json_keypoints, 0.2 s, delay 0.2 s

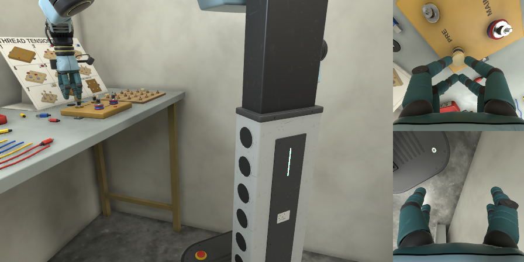R 134 -260 528, 22 -1 -98, 88 -42 20, 112, tips 19 -66 131, 19 66 131, -19 66 131, -19 -66 131. L 361 507 908, 0 0 -100, -97 -22 0, 19, tips 19 17 131, 19 -18 131, -19 -6 127, -19 7 127. Base. Camera -653 503 1076, 86 -40 -31, -42 -91 -1
{"right": {"points": [107.6, -258.2, 645.2, 75.7, -232.0, 514.7, 192.1, -287.6, 541.5], "thumb": [18.6, -65.9, 131.1], "index": [18.6, 65.7, 131.2], "middle": [-18.6, 65.7, 131.2], "ring": [-18.6, -65.8, 131.2]}, "left": {"points": [361.7, 507.6, 1028.2, 342.5, 503.2, 908.2, 380.4, 511.8, 908.2], "thumb": [18.6, 17.2, 130.6], "index": [18.6, -17.8, 131.0], "middle": [-18.6, -6.1, 127.3], "ring": [-18.6, 6.5, 127.1]}, "base": [0.0, 0.0, 0.000]}

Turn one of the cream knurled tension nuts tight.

{"right": {"points": [107.5, -258.4, 645.0, 75.7, -232.2, 514.4, 192.0, -287.8, 541.4], "thumb": [18.6, -65.8, 131.2], "ring": [-18.6, -65.7, 131.2]}, "left": {"points": [379.4, 502.3, 1027.3, 370.6, 511.0, 907.3, 387.4, 493.8, 907.2], "thumb": [18.6, 8.6, 128.2], "index": [18.6, -1.5, 124.6], "middle": [-18.6, -1.0, 125.3], "ring": [-18.6, 1.8, 125.1]}}
